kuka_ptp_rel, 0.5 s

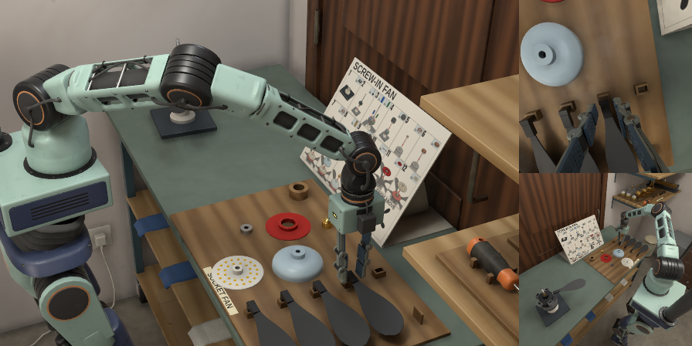R joints 62 66 36 70 -40 56 -105, 486 -418 59, 0 0 -100, 100 -10 0, 31. Torso joints 435. Base. Camera -299 -1432 1122, 41 73 -54, 87 -49 -1

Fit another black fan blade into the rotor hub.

PTP_REL {A1 -0.02, A2 0.12, A3 -0.12, A4 0.12, A5 -0.05, A6 -0.26, A7 0.07}
GRIP(0.3)
